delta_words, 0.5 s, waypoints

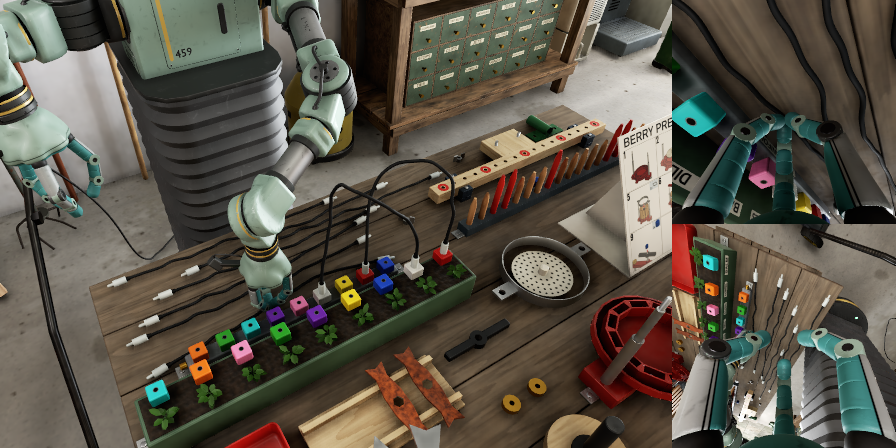R -405 503 571, 20 98 -7, -34 13 93, 37, tips 0 -26 146, 23 13 147, -23 14 146. L -131 786 586, 0 100 0, -50 0 87, 0, tips 0 10 148, 5 -4 148, -5 -3 147. Base. Camera 802, 0 70 72, 100 0 0

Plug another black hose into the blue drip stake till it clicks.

R right 1 down 1 near 1 ccw 7 tipleft 1 close 1t500500500i500500500m500500500 L right 1 up 18 away 1 tipaway 0 open 38t500470479i468520468m531517471 B500500500
